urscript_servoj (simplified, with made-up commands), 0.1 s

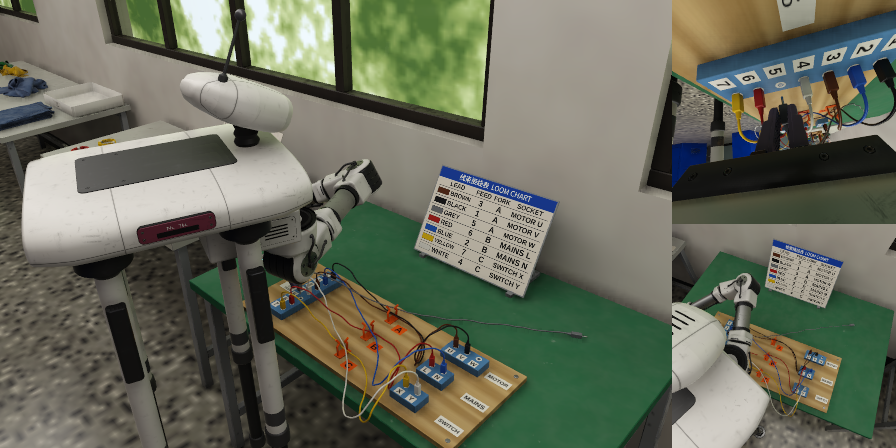R joints -31 101 -113 118 -65 101 34, 327 269 93, 24 -66 -72, 94 34 0, 12. Torso joints 674. Base. Camera -97 -1136 1080, 33 82 -48, 92 -40 -5
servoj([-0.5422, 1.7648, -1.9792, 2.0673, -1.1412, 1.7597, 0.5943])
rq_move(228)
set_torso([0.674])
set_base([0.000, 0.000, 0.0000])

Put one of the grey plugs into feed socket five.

servoj([-0.5556, 1.7428, -2.0019, 2.0470, -1.1654, 1.7492, 0.5911])
rq_move(255)
set_base([0.000, 0.000, -0.0004])
